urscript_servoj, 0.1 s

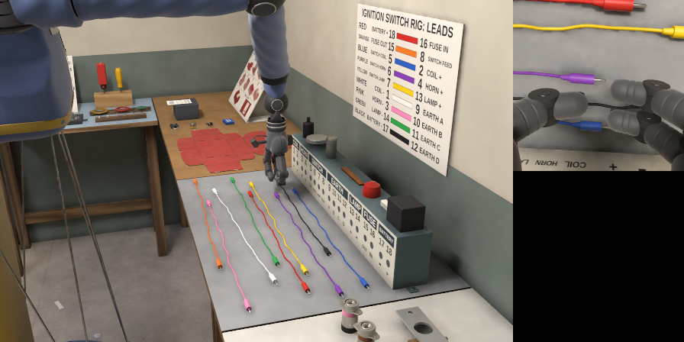R joints 93 12 -129 89 -53 3 79, 764 -13 45, 0 -1 -100, 3 100 -1, 18, tips 0 -21 158, 15 19 160, -15 19 160. Torso joints 849. Base. Camera 274 -1563 737, 24 89 -37, 96 -27 -2
servoj([1.6309, 0.2095, -2.2434, 1.5581, -0.9213, 0.0589, 1.3821])
rq_move(225)
set_thumb([0.000, -0.021, 0.158])
set_index([0.015, 0.019, 0.160])
set_middle([-0.015, 0.019, 0.160])
set_torso([0.849])
set_base([0.000, 0.000, 0.0000])

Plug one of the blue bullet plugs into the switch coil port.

servoj([1.6206, 0.2230, -2.2253, 1.5373, -0.9384, 0.0611, 1.3519])
rq_move(224)
set_thumb([0.000, -0.021, 0.159])
set_index([0.015, 0.020, 0.160])
set_torso([0.845])
set_base([0.000, 0.000, -0.0001])
